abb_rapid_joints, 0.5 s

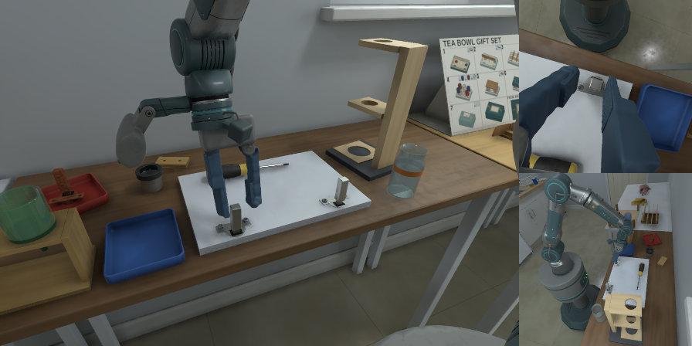R joints -7 23 114 5 61 12, 434 68 76, -31 4 -95, 14 99 0, 36. Torso joints 55. Base. Camera 88 210 378, 73 -43 -53, -50 -86 1
MoveAbsJ [-6.8,23.1,113.5,5.2,61.0,11.8], vmax, fine, tool0;
g_MoveTo 36.5;
Set_torso [55.0];
Set_base [0.0,0.0,0.0];

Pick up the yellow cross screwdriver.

MoveAbsJ [-4.6,23.1,105.7,2.7,61.8,-25.6], vmax, fine, tool0;
g_MoveTo 48.3;
Set_base [0.1,-0.2,0.0];
